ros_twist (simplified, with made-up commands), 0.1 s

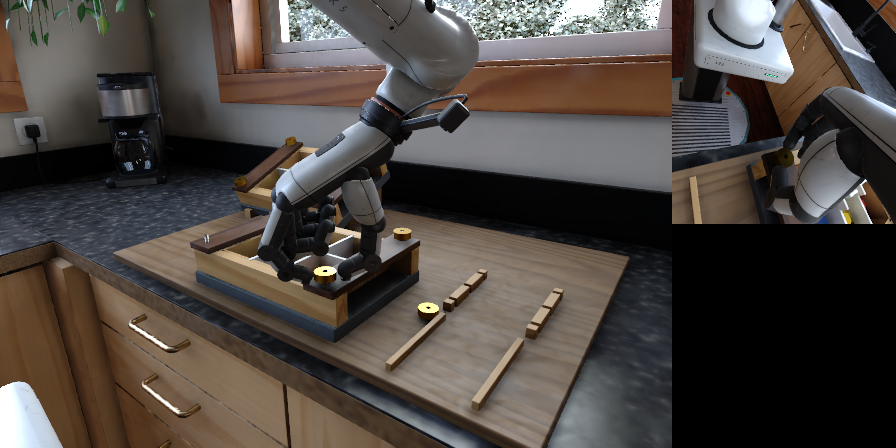R 481 -11 86, 0 0 -100, -80 60 0, 15, tips 25 41 154, 24 92 157, 9 62 103, -14 56 91, -31 56 82. Base. Camera 147 -382 334, 65 68 -33, 71 -70 -3

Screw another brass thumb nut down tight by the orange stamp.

twist: {linear: {x: -0.009, y: -0.003, z: 0.003}, angular: {x: 0.00, y: 0.00, z: 0.61}}
gripper: {position: 0.014}
thumb: {thumb_x: 0.000, thumb_y: 0.000, thumb_z: 0.000}
index: {index_x: 0.000, index_y: 0.000, index_z: 0.000}
middle: {middle_x: 0.000, middle_y: 0.000, middle_z: 0.000}
ring: {ring_x: 0.001, ring_y: 0.010, ring_z: 0.013}
little: {little_x: 0.000, little_y: 0.000, little_z: 0.000}
cmd_vel: {linear: {x: 0.000, y: 0.000}, angular: {z: 0.00}}
